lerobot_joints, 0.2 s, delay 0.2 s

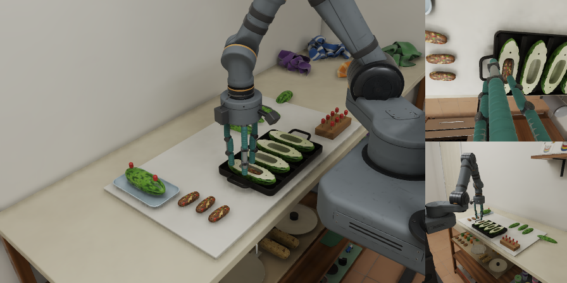R joints 41 -72 25 127 -9 32 -23, 431 49 82, 1 -1 -100, 74 -67 1, 48. Torso joints 806. Base. Camera -132 727 671, 61 -61 -51, -73 -68 -6
{"j1.pos": 40.9, "j2.pos": -72.4, "j3.pos": 25.4, "j4.pos": 126.9, "j5.pos": -9.2, "j6.pos": 32.0, "j7.pos": -23.3, "grip.pos": 38, "t1.pos": 806.0, "forward.pos": 0.0, "left.pos": 0.0, "turn_left.pos": 0.0}

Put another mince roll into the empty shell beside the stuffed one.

{"j1.pos": 36.0, "j2.pos": -71.8, "j3.pos": 26.8, "j4.pos": 123.6, "j5.pos": -9.9, "j6.pos": 34.6, "j7.pos": -2.9, "grip.pos": 38, "t1.pos": 806.1, "forward.pos": 0.0, "left.pos": 0.1, "turn_left.pos": 0.0}
